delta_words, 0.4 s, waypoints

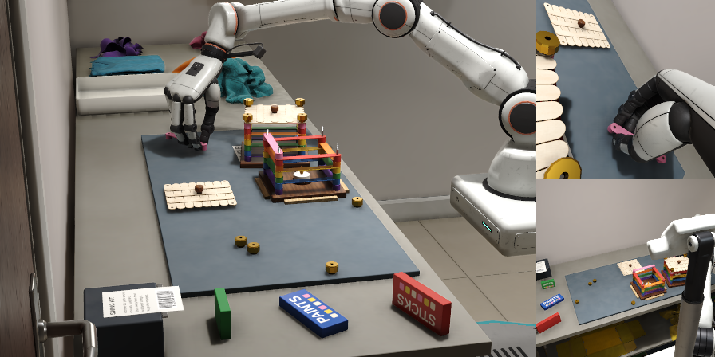R -164 668 2008, 1 100 2, -67 2 -74, 12, tips 21 50 177, 34 83 178, 9 83 178, -14 58 84, -30 57 76. Base. Camera 711, 0 36 93, 100 0 0

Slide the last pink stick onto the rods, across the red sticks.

R right 1 up 2 near 1 tipaway 0 close 12t501511497i499495498m499496498r499501497l500501496 B500500500
